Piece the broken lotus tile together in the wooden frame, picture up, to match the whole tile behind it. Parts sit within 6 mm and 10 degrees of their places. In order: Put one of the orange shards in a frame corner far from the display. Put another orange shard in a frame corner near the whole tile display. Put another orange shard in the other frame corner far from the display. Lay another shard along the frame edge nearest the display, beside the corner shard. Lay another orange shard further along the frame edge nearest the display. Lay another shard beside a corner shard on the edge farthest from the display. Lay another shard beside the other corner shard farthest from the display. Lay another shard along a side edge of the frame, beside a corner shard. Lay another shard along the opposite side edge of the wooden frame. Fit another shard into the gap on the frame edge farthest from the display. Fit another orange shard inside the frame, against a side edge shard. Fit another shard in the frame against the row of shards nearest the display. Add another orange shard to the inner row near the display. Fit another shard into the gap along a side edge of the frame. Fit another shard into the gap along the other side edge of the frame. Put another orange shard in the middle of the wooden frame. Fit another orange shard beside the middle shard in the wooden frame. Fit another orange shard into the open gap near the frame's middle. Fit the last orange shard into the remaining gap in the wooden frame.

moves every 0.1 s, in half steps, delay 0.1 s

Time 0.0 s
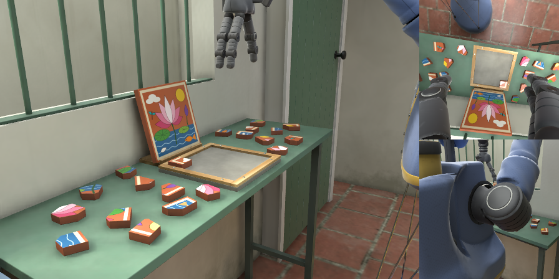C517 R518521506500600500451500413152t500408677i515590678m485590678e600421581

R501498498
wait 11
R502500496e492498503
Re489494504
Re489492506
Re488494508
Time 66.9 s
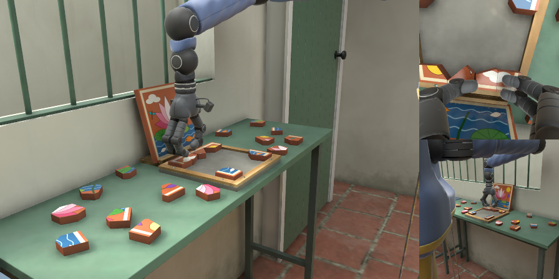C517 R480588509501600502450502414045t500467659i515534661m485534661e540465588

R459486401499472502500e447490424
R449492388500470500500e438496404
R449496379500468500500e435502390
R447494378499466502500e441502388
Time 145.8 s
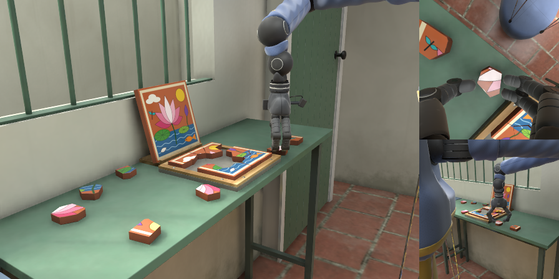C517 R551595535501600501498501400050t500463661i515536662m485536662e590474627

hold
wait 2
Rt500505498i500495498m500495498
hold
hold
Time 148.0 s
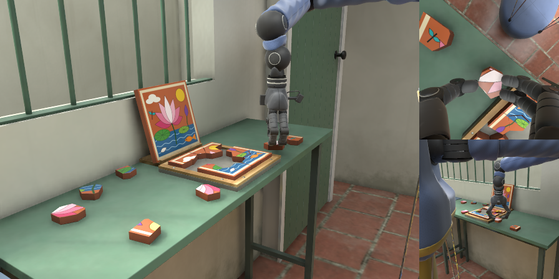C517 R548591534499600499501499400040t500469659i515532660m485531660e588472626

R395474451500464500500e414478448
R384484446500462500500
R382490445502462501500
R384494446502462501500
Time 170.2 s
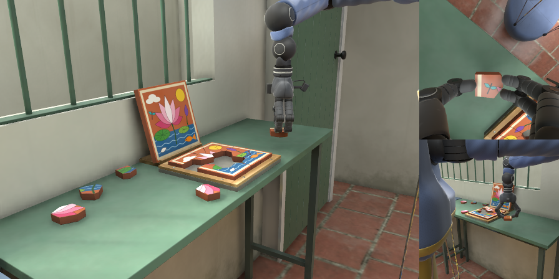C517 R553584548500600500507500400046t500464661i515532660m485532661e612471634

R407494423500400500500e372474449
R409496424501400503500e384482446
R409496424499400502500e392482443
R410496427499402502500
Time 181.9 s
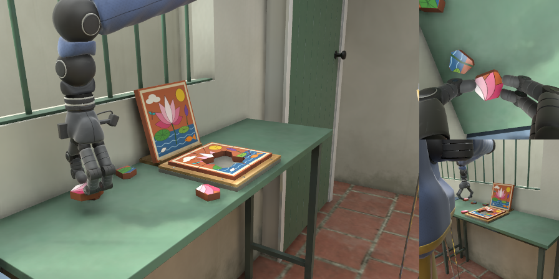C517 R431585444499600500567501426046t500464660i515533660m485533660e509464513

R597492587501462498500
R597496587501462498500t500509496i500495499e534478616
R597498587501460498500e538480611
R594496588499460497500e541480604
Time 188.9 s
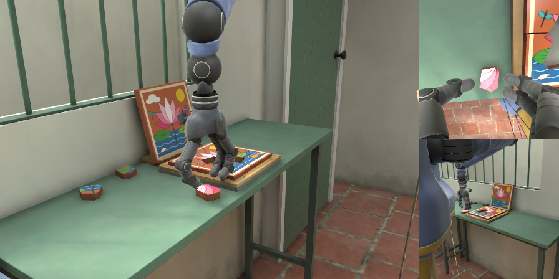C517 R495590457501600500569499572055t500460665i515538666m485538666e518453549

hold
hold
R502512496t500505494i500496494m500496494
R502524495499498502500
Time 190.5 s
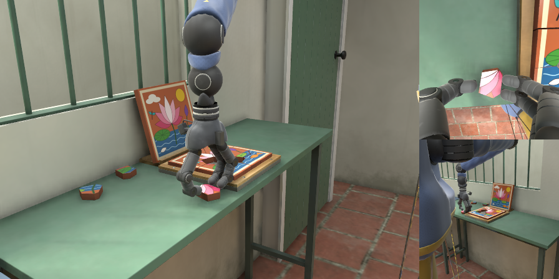C517 R495596456500600500569500573045t500466659i515533660m485533660e517458548

Ri500495500m500495500
Rt500503500i500495500m500495500
Rt500500499i500499499m500499499
Rt500503498i500497499m500497499
Rt500506496i500495497m500495497
Ri500495498
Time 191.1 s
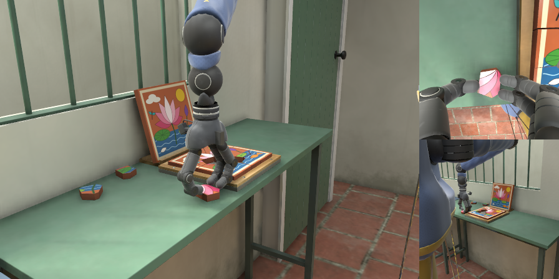C517 R495596456500600500569500573036t500470659i515528660m485529660e517458548

Rt500508497i500494498m500493498
R503496499
hold
R503494499
R501492498
R501488498502500501500
R502478505502506501500
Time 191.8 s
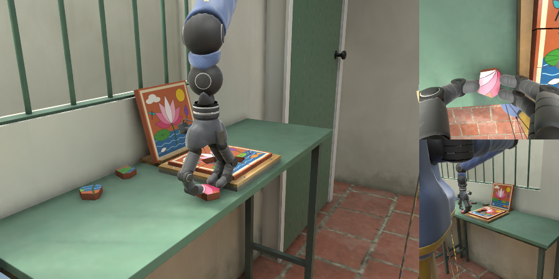C517 R495595456500600500569500573036t500471659i515528660m485529660e518458548

R504466515500518500500
R503458532500536500500e518482539
R504458550501554498500e524484550
R507464567501570498500e532494567
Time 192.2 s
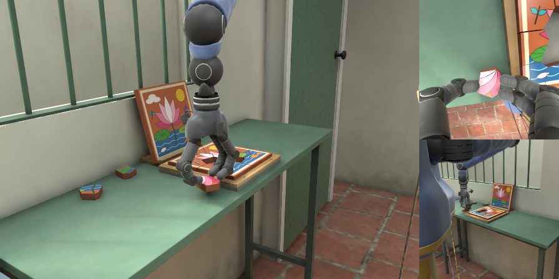C517 R495591459500600500575500566035t500470659i515528660m485529660e520454553

R507474582500584500500e540506582
R508484589500594500500e545514586
R508492591501596498500e548520589
R507496587499592497500e549520581
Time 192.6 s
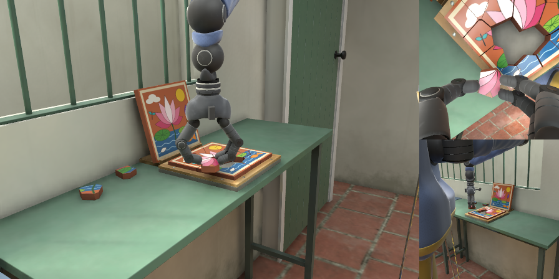C517 R497584476500600500600500509035t500470659i515528660m485529660e528454569

R506498584500590500500e551516577
R508500576500582500500e545518562
R506500560500566500500
R505504542501546498500
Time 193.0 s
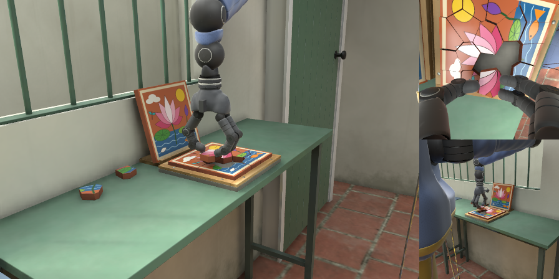C517 R498584494500600500585500447035t500470659i515528660m485529660e538457585

R504506526503530499500
R501502512502514501500
hold
hold
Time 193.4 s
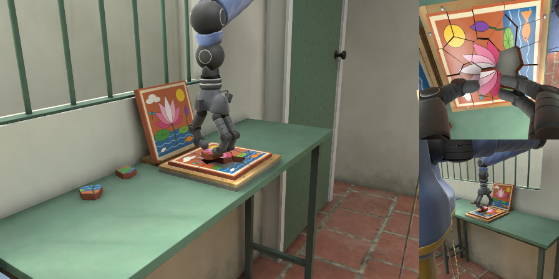C517 R498586501501600500570500428035t500470659i515528660m485529660e542460590

R503496499500500500500
hold
hold
hold
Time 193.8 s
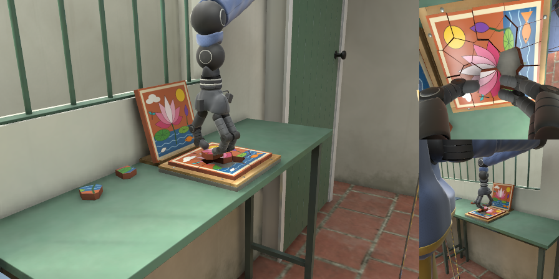C517 R499586501501600500569500428035t500470659i515528660m485529660e542460590

R502498496
R502502495502502501500
R503506493
R502508495502502501500
R502506496
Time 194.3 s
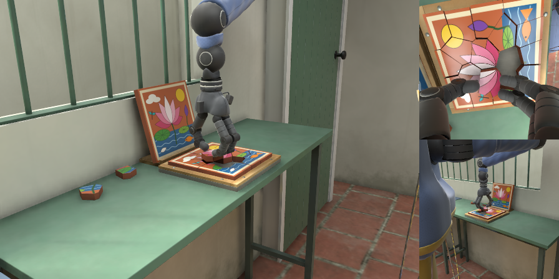C517 R499587500500600501569500427035t500470659i515528660m485529660e541460589

R503504497
R503502497
R503502499
R501504498
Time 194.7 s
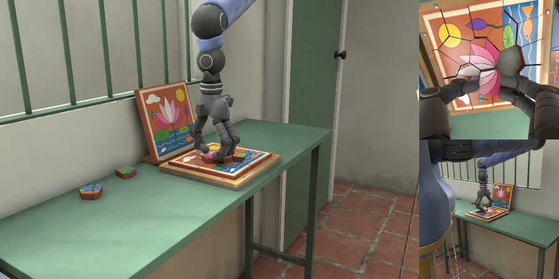C517 R499589500500600501568501427035t500470659i515528660m485529660e541461589

R501508498
R501508498
R503506499
R501504498
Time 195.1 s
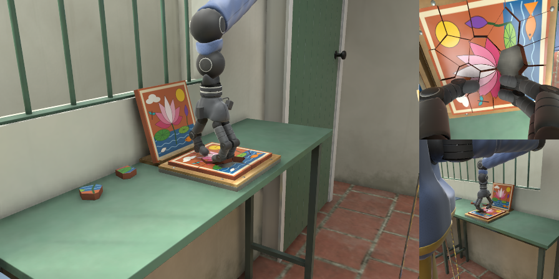C517 R498591500500600501568501427035t500471659i515528660m485529660e540462588

R500502500
hold
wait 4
Rt500504498i500496499m500496498
R503494499t500501500i500499500m500499500
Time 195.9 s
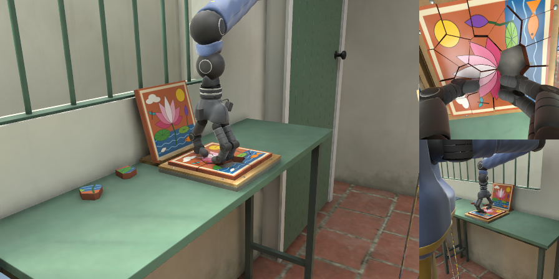C517 R498592500500600501568501427035t500471659i515528660m485529660e540463588

Rt500499500i500501500m500501500
R500492496500498500500t500497500i500503500m500503500
R489480491500488500500t500495500i500505500m500505500e492486488
R475466482500476500500t500492503i500508504m500508504
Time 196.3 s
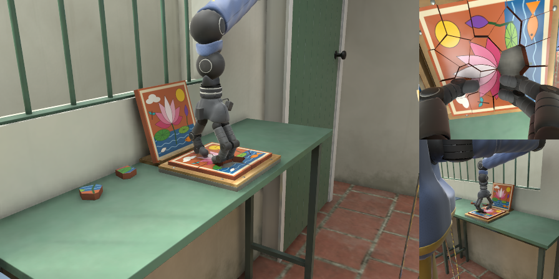C517 R498591500500600501569501427037t500470659i515529660m485529660e540463588

R454464471500456500500
R434472462500440500500
R416484452500424500500t500499500e455480434
R406492445499414502500e450480421
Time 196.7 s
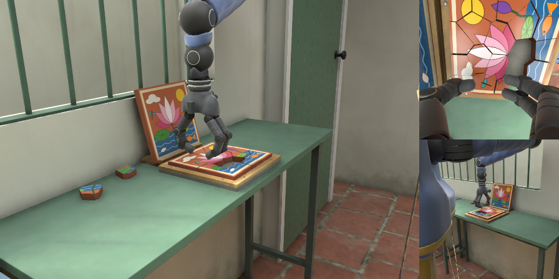C517 R489586495500600501587500450052t500462662i515537664m485537664e536458582

R404496444501412503500e450486416
R401494443501410503500t500500501e450486410
R403496443501408503500e453484404
R403496443501410503500e456486402
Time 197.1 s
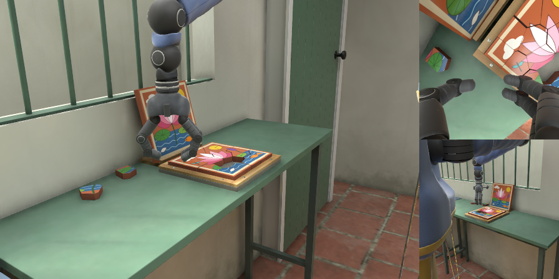C517 R468585484501600500599499511052t500462662i515537664m485537664e525453564

R404498444499412502500e460490399
R404498444499410502500t500499500e462492393
R403500443500410504500e465492383
R404504444500412504500
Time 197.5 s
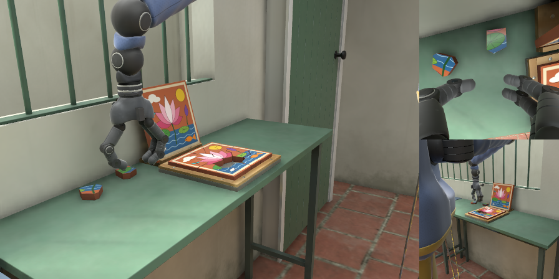C517 R447585473501600500572499569052t500462663i515537664m485537664e516450542

R416510452501422503500e473526394
R432514461501436503500e479550420
R455516473498456504500e485552450
R472510483498472504500e491542467
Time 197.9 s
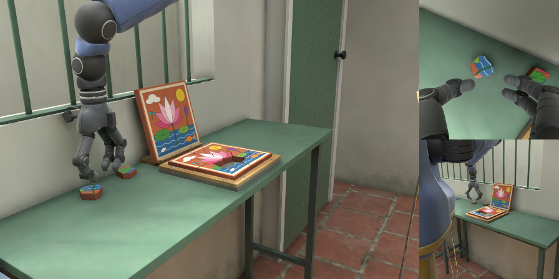C517 R429587463501600500524500597053t500461663i515537664m485537664e511453520

R490504493501486503500e495530482
Re497518488
R503498497
hold
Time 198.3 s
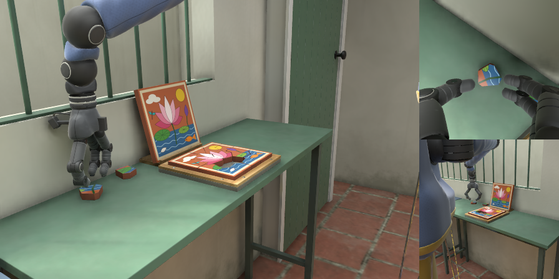C517 R425589461500600500510500599053t500461663i515537664m485537664e510457517

hold
hold
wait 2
R504498502
hold
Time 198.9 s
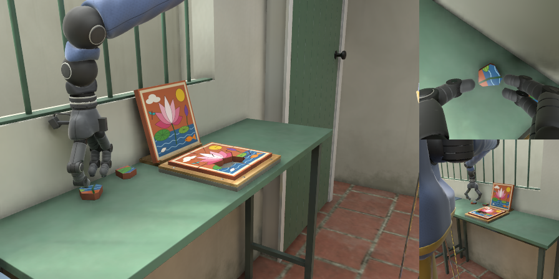C517 R425589460500600500511500599053t500461663i515537664m485537664e510457517

hold
hold
R502512496
R502526496
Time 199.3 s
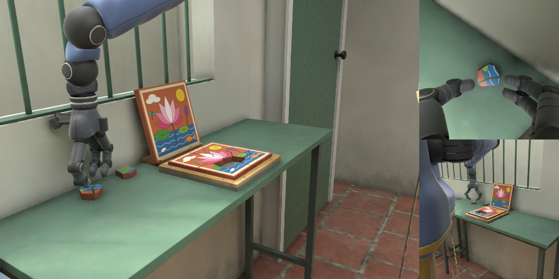C517 R425589461500600500511500599053t500461663i515537664m485537664e510458517

R503532499
R500524500
R501510498
R503502497
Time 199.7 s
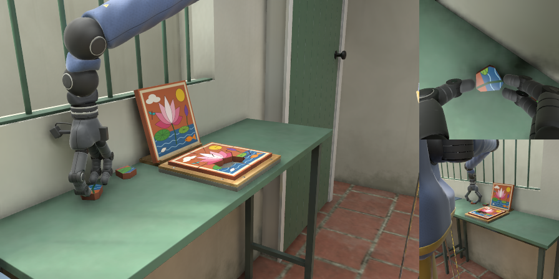C517 R425595461500600500511500599053t500461663i515537664m485537664e509462516

hold
hold
R503496499
hold
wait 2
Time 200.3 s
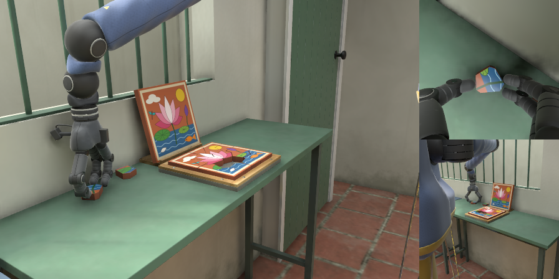C517 R425596461500600500511500599053t500461663i515537664m485537664e509462516

hold
R501496498
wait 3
Rt500505496i500496496m500495496
hold
Ri500496497
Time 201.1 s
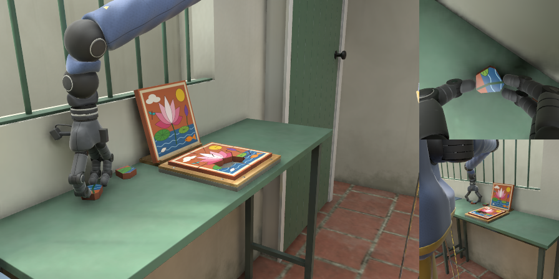C517 R425596461500600500511500599048t500464661i515535662m485535662e509462516

Ri500497499m500497499
Ri500496500m500496500
Rt500501500
R503496497t500500501i500498499m500498499
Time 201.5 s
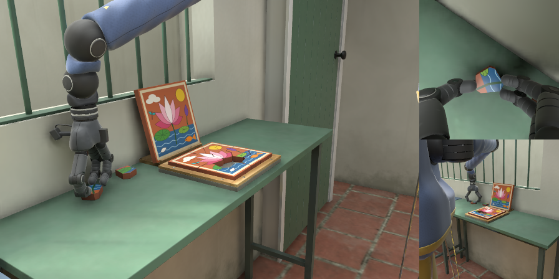C517 R425596461500600500511500599044t500465659i515531661m485531661e509462516

Rt500504500i500496498m500496498
Rt500507499i500495497m500495497
hold
Rt500508496i500494498m500494498
hold
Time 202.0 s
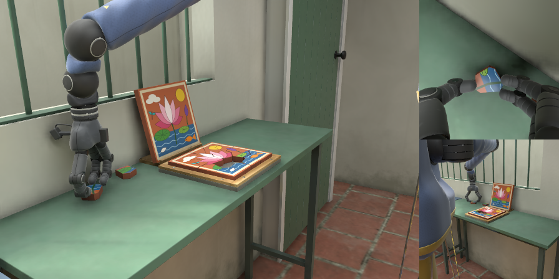C517 R425596460500600500511500599044t500465660i515531660m485531660e509462516

R503496499
R503494499
R503490499
R503488499
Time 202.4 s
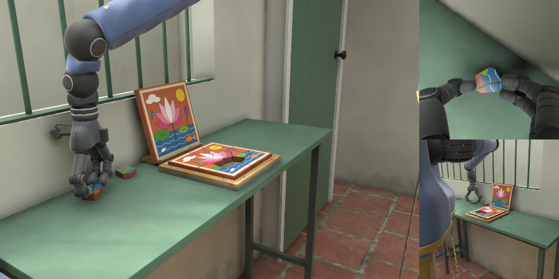C517 R425596460500600500511500599044t500465660i515531660m485531660e509462516

R510478502500506500500
R523466508500518500500
R542456519500532500500
R565456527501548498500
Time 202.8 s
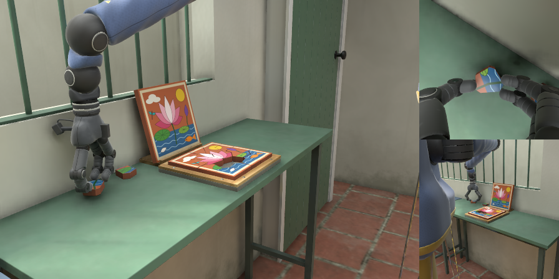C517 R427592461500600500517500599044t500465660i515531660m485531660e510459519

R583464535501564498500
R598476541499576497500
R604486547499582497500e531512606
R608492548499586497500e535518603
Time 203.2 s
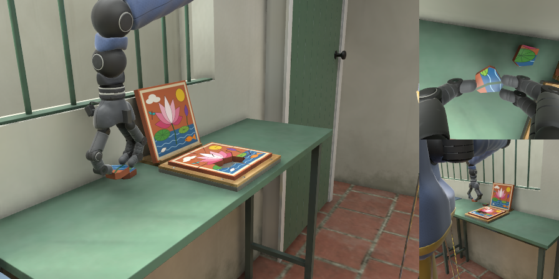C517 R443585468499600500556500583044t500465660i515531660m485531660e515457539

R609494546499586497500e537522598
R609498546499584497500e540524592
R609500546499584497500e542524587
R607500546499584497500e544524583
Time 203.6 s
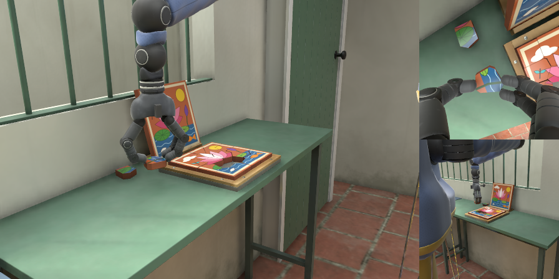C517 R465584478499600500594501535044t500465660i515531660m485531660e523459561

R610498547500586496500e547524580
R610498547500586496500e549522577
R612502548500586496500e552514576
R609496546499586497500e551486567
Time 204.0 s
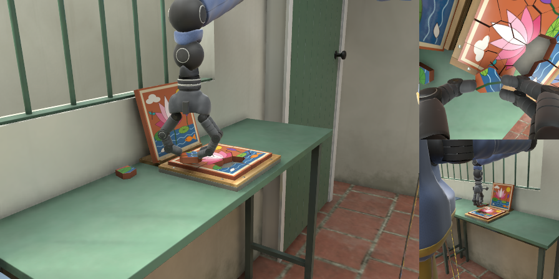C517 R487584488499600500597501474044t500465660i515531660m485531660e533464579

R604502542499580497500e547490556
R585502536499566497500
R565504527500550496500
R543508517502532496500
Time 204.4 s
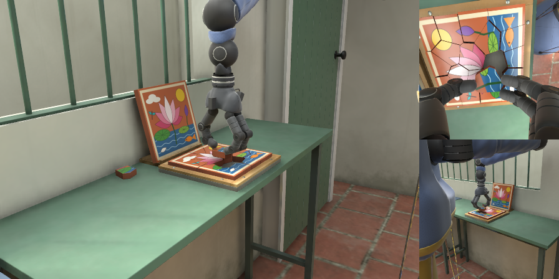C517 R508584497499600499567500426044t500465660i515531660m485531660e544462592

R525504509501518498500
R512500503501508498500
hold
hold
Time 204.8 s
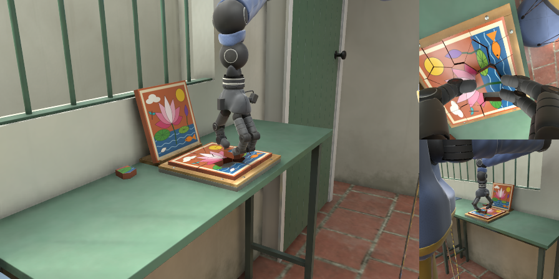C517 R514586500500600500554500416044t500465660i515531660m485531660e547464595

hold
hold
R501498498
R502502496
R502506495502498501500
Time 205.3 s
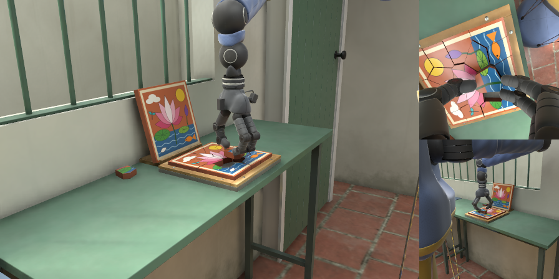C517 R514586500500600500554500416044t500465660i515531660m485531660e546464595

R502508495
R502508496503498499500
R503506499
R503504499
